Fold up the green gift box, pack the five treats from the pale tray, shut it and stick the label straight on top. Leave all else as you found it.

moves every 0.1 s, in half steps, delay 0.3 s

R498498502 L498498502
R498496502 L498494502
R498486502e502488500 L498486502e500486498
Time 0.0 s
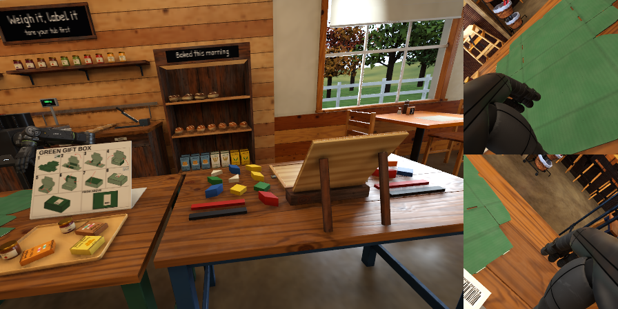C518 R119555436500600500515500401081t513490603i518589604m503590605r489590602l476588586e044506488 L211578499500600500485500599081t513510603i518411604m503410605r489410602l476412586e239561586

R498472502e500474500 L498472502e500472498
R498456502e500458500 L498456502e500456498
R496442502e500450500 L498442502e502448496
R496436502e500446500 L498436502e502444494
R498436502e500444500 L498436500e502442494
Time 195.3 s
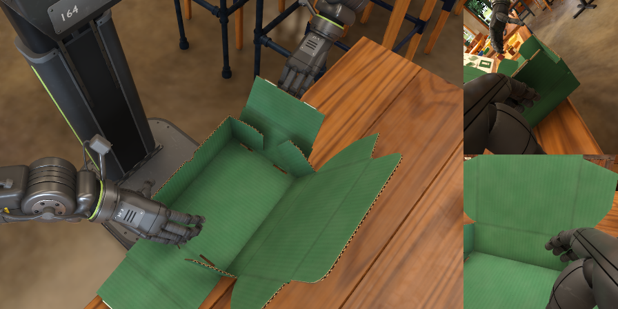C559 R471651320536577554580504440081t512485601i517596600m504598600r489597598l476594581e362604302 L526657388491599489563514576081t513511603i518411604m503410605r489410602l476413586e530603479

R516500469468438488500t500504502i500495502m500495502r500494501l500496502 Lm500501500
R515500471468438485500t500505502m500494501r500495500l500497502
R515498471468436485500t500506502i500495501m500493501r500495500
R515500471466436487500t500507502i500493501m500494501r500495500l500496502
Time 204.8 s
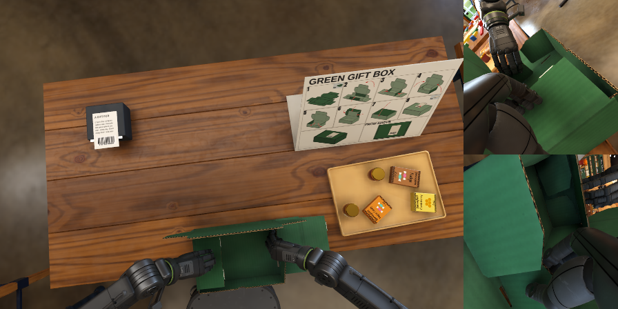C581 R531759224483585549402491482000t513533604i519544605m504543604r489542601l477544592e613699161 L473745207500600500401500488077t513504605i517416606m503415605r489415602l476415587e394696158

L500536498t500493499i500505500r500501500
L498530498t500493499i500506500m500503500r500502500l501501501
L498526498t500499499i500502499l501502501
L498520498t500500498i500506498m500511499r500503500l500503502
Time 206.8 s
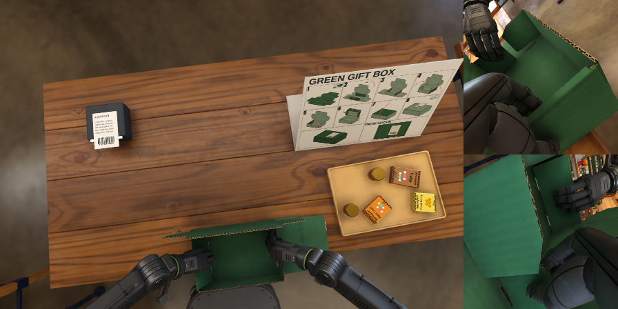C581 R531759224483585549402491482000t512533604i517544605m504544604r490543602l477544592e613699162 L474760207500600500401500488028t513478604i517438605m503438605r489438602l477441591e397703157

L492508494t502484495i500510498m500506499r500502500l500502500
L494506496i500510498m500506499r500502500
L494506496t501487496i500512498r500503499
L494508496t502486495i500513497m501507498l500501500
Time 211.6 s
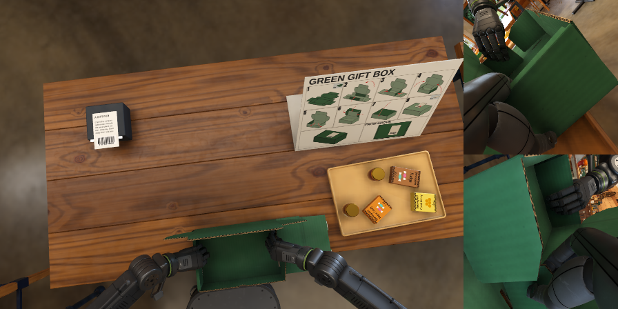C581 R531759223483585549402491482000t512533604i514544605m503543605r490542601l477544592e613699162 L472766209515598509402516489008t513470603i517450604m504448605r489451602l477449592e396707152

R502498500t500509497i502493497m500499499r500499499 Lt500496499
R504498500t501500500i500499500m500499500r500499500 Lt500498499i500499500m500499500
R508480500t500499500i499501500m500501500r500501500l500501500 Lt500499500i500498501
R508452500t500499500i499501500m500502500r500502500l500502500 Lt499500500
R514432496t500501500m500501500r500500499l500501500 Lt500498500
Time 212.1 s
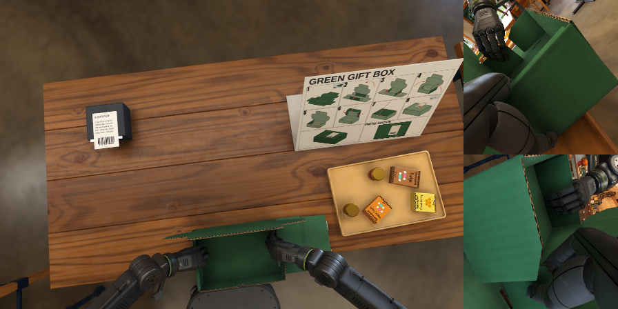C581 R531759223483585549402491482000t512533604i515544605m503543605r490542601l477544592e613699162 L472766209515598509402516488008t513470604i517451604m504449605r489451602l477449592e396707152

R526430488496504500500t500500499i500501500m500501500r500500499l500501500
R552450474490508498500t500496500i499505500m500505500r500505500l500506500 Lt500499500
R584482460480514498500t500489500i501511500m500512500r500511501l500511500 L498512496t500501500i500498500m500498500r500497500l500497500
R610508451474518498500t500495500i502505500m500506500r500507501l500506500 L498510496t500506500i500495500m500495500r500495500l500495500
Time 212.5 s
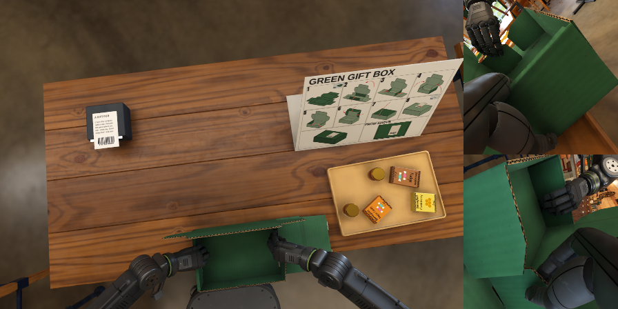C581 R533753223483585549402491482002t512530604i514545605m503545605r490544601l477545592e615696161 L472766209515598509402516488011t513472604i517449605m504448605r489451602l477449592e396707152

R626524445470522498500t501493500i502507500m500508500r500509501l500508500 L498508496t500508500i500493500m500494500r500490500l500491500
R634530441470524498500t501497500i502504500m500504500 L498482496l500492500
R636532439470524496500t500492500i502509500m501508500r499510500l500510500 L498436498
R638532437470524496500t500496500i502505500m501504500r499504500l500505500 L508400498t500501500l500499500
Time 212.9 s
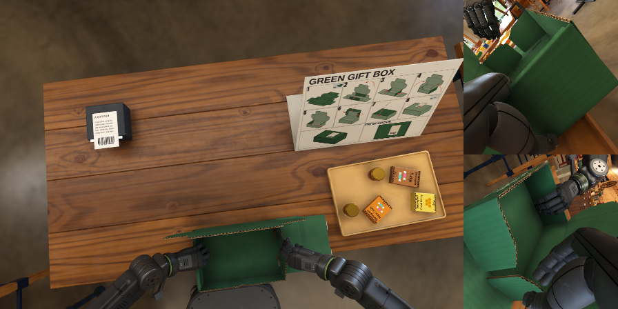C581 R545748218487589543401491490017t512524604i515553605m503554605r490552602l477554592e622687153 L473766209515598509402516488015t513474604i517447605m504446605r489449602l477447592e396707152

R638532437468524496500t500492500i501508500m500508500r500508500l500508500 L522384500502500504500
R638534437468524496500t500496500i500504500m500504500r500504500l500504500 L554408500502500510500t500498500m500499500r500503500l500503500
R638534439468524496500t500491500i500508500m500508500r500508500l500508500 L594442504502498518500t501489498i500505499m500502500
R638534439470524496500t500496500i500503500m500503500r500504500l500503500 L618484507504498522500t501480495i500510498m500504499r500505500l500505500
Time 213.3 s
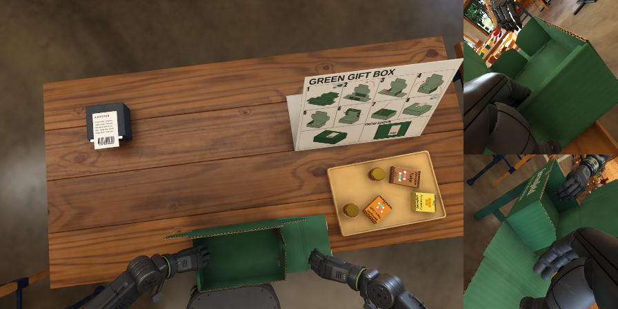C581 R567753208493596528400492505031t512517604i517561605m504561605r489561602l477563592e627675143 L473758209515598509402516488026t513480604i517442605m504442605r489441602l477439592e394704152

R638534439470524496500t500492500i500507500m500507500r500508500l500507500 L622522509504498522500t502480494i500510498m500505499r500502500l500503500e596510579
R614528449474520496500t500489500i500511500m500511500r500511500l500509498 L600558509504498516500t501486495i500508498m500505499r500503500l500503500e590524556
R570516466t500484500i500516500m500516500r500515500l500512496 L568592510504498510500t499511504i500497502m500500501
Rt500483498i500514500m500517500r500514500l500510495 L538600508t499511504m500498501
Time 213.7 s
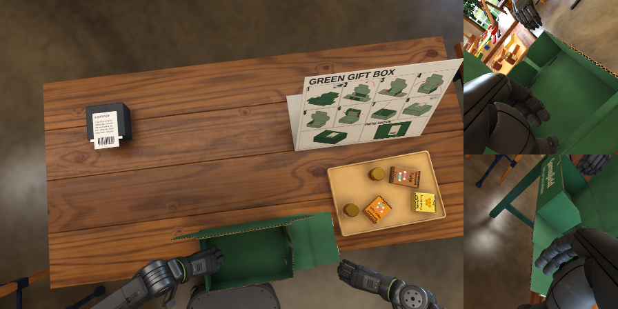C581 R590759198498599511402496520046t512510604i518568605m503568605r489569602l477571592e628667138 L485747210506599510401507488013t513470602i517446604m504443605r489444602l476443592e400701161

R506500492t500483494i500516495m500517496r500516496l500514492 L516588504t499505502i500499500m500499500
Ri500512494m500513495r500513495 L504564502t499505502i500499500m500501501
Rr500509496 L500548498t500500501i500502499m500500501
Ri500504498l500504497 L500532498t501492498i500505499m500502500
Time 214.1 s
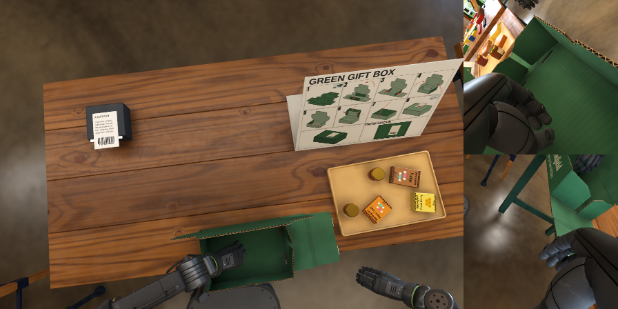C581 R605763191500600501404500528079t512493604i518585605m503585606r489585603l477582589e629665136 L499759212498599511401500487009t513469603i517448605m504446605r489447602l476445592e413706169

Rl499503498 L498518498t500502501i500499501m500502500
Lt500503501
Lt501504501i501496502
Li501495502
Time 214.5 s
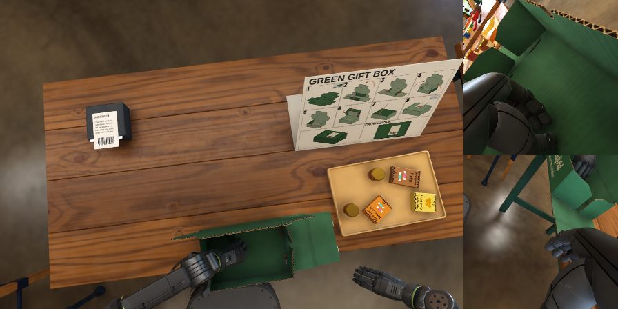C581 R606763191500600500404500528081t512482599i518597599m503598601r489598598l477593582e629665136 L500767213498599512401500487010t512471604i517450604m504446605r489447602l476446592e416709168

Lt501504501i501493502
Lt501504501
Li500491502
R498498502 Lt501505501i500490502
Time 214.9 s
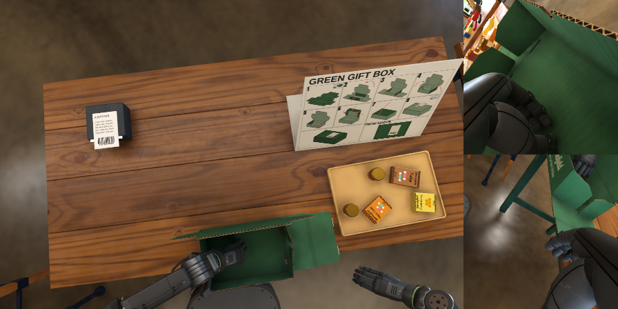C581 R606763191500600500404500528081t512482599i518597600m503598601r489598598l476595581e629666137 L500767213498599512401500486010t512472604i518452604m504448605r489447602l476446592e416709168

hold
Li501489503
Lt501506502i501489503
R498500500 Lt501507502i501488503
Li501487503
Li501486503
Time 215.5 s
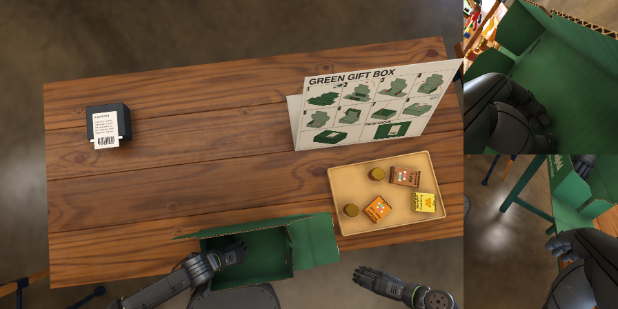C581 R606763191500600500404500528081t512482599i518597600m503598601r489598598l476595581e629666137 L500767213498599512401500487010t512472604i518451604m504448605r489447602l476446592e416709168

Rt501500500 Lt501508502
Rt514508504i501504498m500502500 Li501485503
Rt541533501i502511494m500507499r499505498l499501499
R498498500t551560488i504519486m500521493r498511494l497502498 Lt501509502i500485503
Rt533578469m500526488r497518489l494504496 Li500484503
Rt493575463m500519489r497516489l492506493
Rt479548474i501505494r498511491l493507492 Lt501510502i501484503
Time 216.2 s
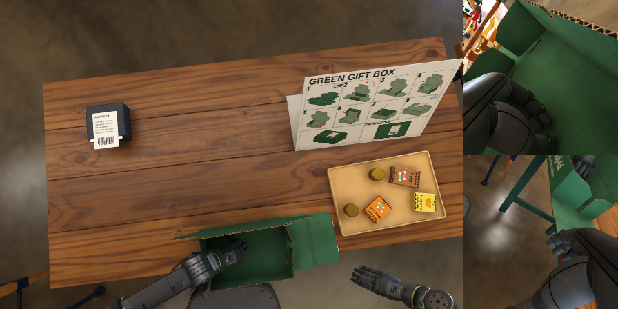C581 R605763191500600500404500528081t542501602i519605595m503603600r489601596l476595581e629666137 L500767213499599512401500487011t513472604i518450605m504448605r489447602l476446592e416709168

Rt483522487i501504495m501503496r499505495 Li501483503
Rt492508494i501503497l498504495
R500506498t496503498
R500536490500502504500t498501500m500501499 Lt501511502i501482503
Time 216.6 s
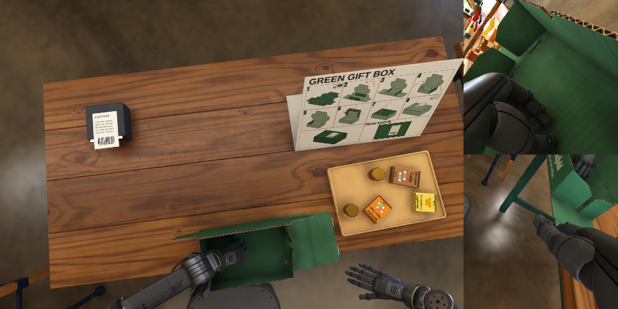C581 R605763191500600500404500528027t552583565i522618583m503627588r486620584l468599576e629666137 L500767213499599512401500487011t512472604i517450605m504448605r489447602l476446592e416709168

R500572482502506506500
R492598482504510510500
R484602488504512510500t501499500 Li501482502
R468578500504512512500
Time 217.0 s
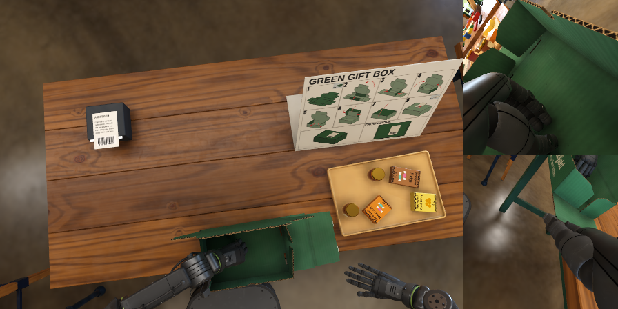C581 R606766190499600500404499529025t547588562i523621581m504629586r485621582l467601575e629667137 L500767213499599512401501487012t512473605i517449605m504448605r489447602l476446592e416709168

R456548512504512510500t499500500
R446522524506512510500 Lt501509501
R442506526506510510500
R456494520
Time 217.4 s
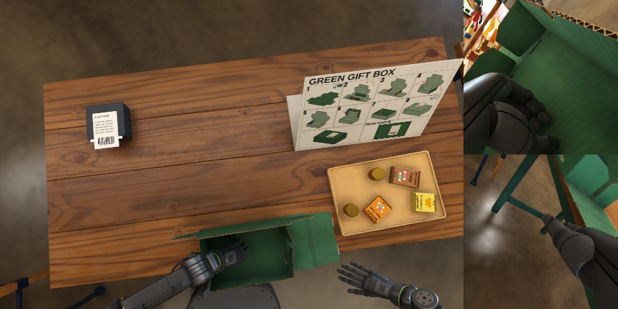C581 R602781189492600502407492535025t547587562i523621582m504629586r485621582l467601574e627678140 L500767213499599512401500487015t513474605i518447605m504448605r489447602l476446592e416709168

R474480512502504504500 Lt501508501
R488454508500500502500 Lt501507501i501486503
R492430514500494500500
R490412528500484500500r499501499 Lt501497500i500497501m500501500
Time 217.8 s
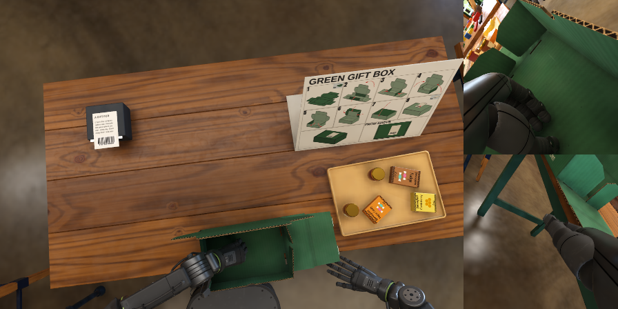C581 R594782192488599505409486539025t546587562i523621582m504629586r485621582l467601574e627683141 L500767213499599512401501487016t513475605i518446605m504448605r489447602l476446592e416709168

R486404546500476500500 Lt500486497i500503498m500502499
R478404560500468500500l500502498 Lt500485496i500505498m500502499
R470408568500464500500 Lt500487497i500505498
R456414570498460500500m499502498
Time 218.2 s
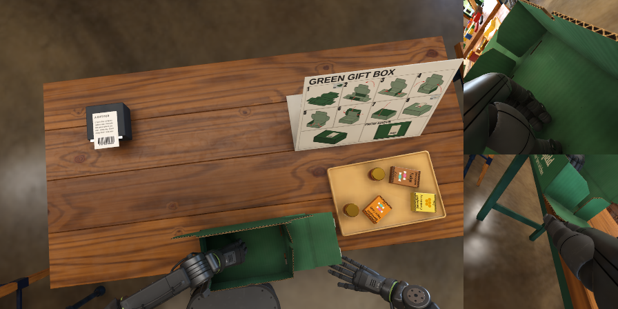C581 R592771195487599505407486535025t546587562i523621582m504628586r486621582l467602574e628676140 L500767213499599512401501487020t513479606i517446606m504448605r489447602l476446592e416709168

R446420572498460500500i499501499l499501498 Lt502490498i500502500
R432428564500460500500m499503496l499501498 Lt503491498m500501500
R422434552500464500500i497500499m500502497 Lt503493498
R416444534500474502500i496500500m500503496l500501498 Lt502499500i501499501m499500500
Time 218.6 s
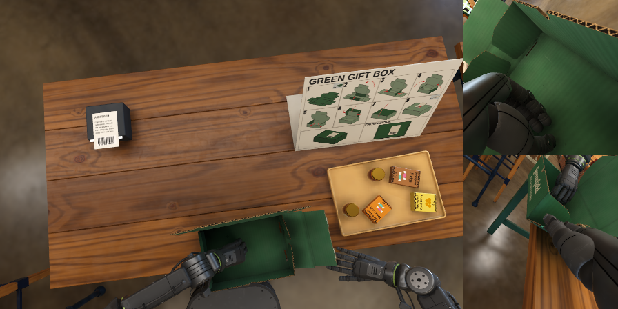C581 R587756206486599502402486515024t546587562i524620582m503627588r485622582l467603572e627676142 L500767213498599512401500486008t511471603i517451604m504450604r489447602l476446592e416709168

R414456516500484502500i492501499 Lt500509503i501494503m500497501
R420472498i499500500 Li501492503
R432482490 Lt499511503i501491503
R456490492 Lt500511502i501490503
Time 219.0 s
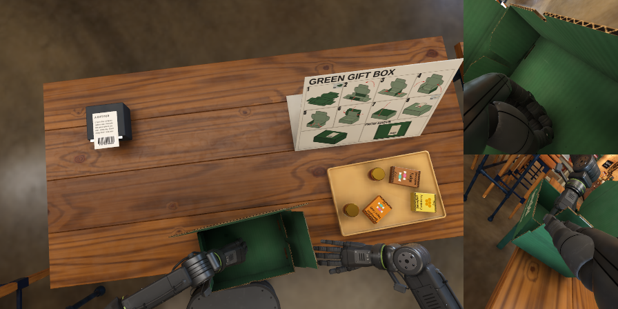C581 R575746214486599499401486495024t546587562i523620581m503628586r485622582l467602573e624685150 L500767213499599512401501486000t513465602i517454603m503450605r489447602l476446592e416710168

R476496496 Lt500512502i501489503
Lt500513502i502488503
Lt500512502i502487503
Rm501501499 Lt500512503
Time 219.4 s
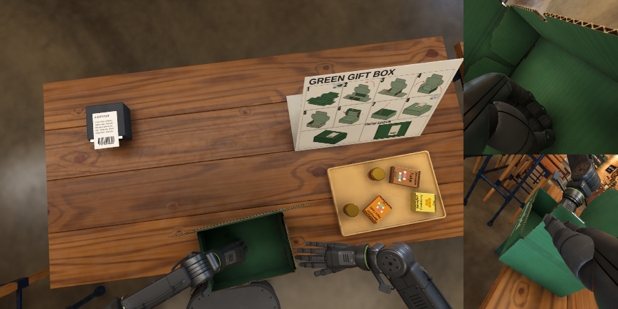C581 R565743213486599499401486493025t546587562i522620582m503629585r485622582l467602573e622686152 L500767213499599513401501486006t513468603i517453604m504448605r489447602l476446592e416710168

Rm501501500 Li502486504
Rt503498501i500499501m500499501 Lt500511503i501486504
Rt516484510i498492508m500494506r501498502 Li501485503
Rt518460525i497485514m500482514r502491509l501499501 Lt501511502
Rt500437537i496478517m500474516r503482514l504494507 Li501484503
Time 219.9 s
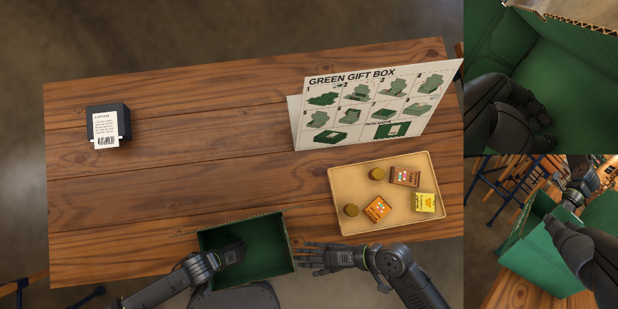C581 R564743213486599499401486493025t546587562i522620582m504630585r485622582l467602573e622687152 L500767213499599513401500486010t512472604i518451604m504448605r489447602l476446592e416709168

Rt463425532i497479514m500475511r503479514l507492508 Li501484503
Rt451440517i498485508m500482506r502484509l507491508 Lt502512502
Rt466465503i499491504m500486503r502486506l505494505
Rt486484497m500490501l503495503 Li501483503
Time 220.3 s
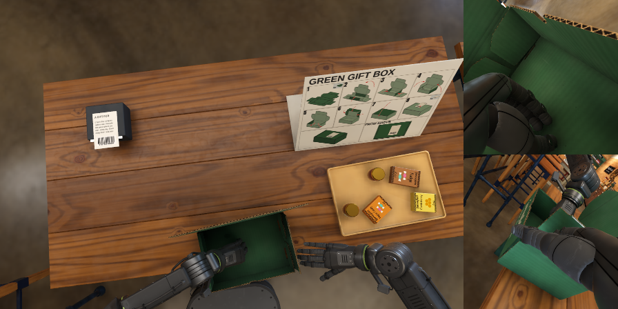C581 R564743213486599499401486493045t564550587i519605595m503611599r487612591l469599576e622687152 L500767213499599512401500487012t512473604i518450605m504448605r489447602l476446592e416709168

Rt492494498m500493500l502497502 Lt503510501
Rm500497500r500498501
Rl500499501
Rt499500500m500501500 Lt503506501
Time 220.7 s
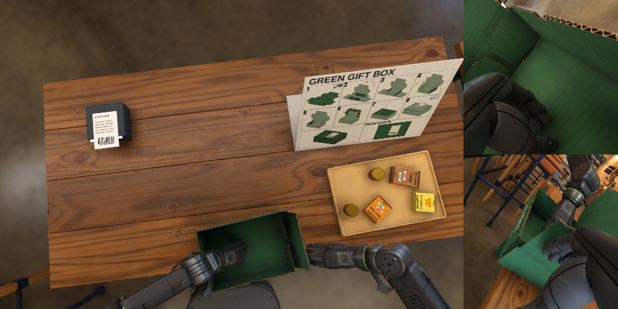C581 R564743213486599499401486493081t518491604i517590604m503588605r490592601l475590584e622687152 L500767213499599512401500487014t512475605i518449605m504448605r489447602l476446592e416709168

R494494506500496500500m500502500 Lt502505501i501483502
R480478524500490500500m500503500 Lt502504501
R464464542500482498500m500503500 Lt503503501
R454454554500478498500m500503500 Lt503502501
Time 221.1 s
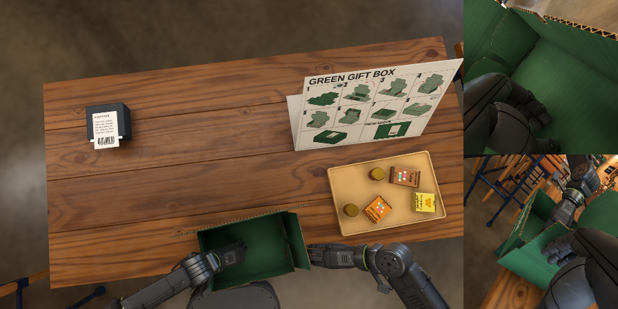C581 R564743213486599499401486493081t513489603i517589604m503586605r490590602l476588586e622687152 L500767213499599512401501487017t512478605i518449605m504448605r489447602l476446592e416709168

R448456554500478498500m500503500e454516576
R446462538500484496500e464498564 Lt502501500
R442476520502488492500m500503499e472490550
R438490502504494488500e482486534 Lt502500500
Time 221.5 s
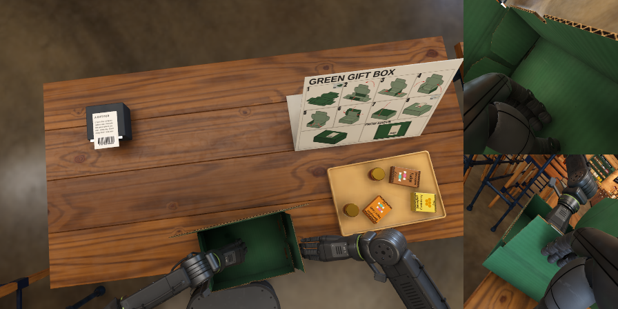C581 R559738219486599498402486483081t513489603i517589604m503588606r490590602l476588586e618691159 L500767213499599512401500487017t513477605i518447605m504448605r489447602l476446592e416709168

R438504492504498488500e484488528 Li501485502
R438516488504500486500e484496524 Lt502499500
R444528488502500488500t500501500i500499500m500501499r500499500l500499500e482504522 Lt502498500i501486502
R450540488502500488500e480514520
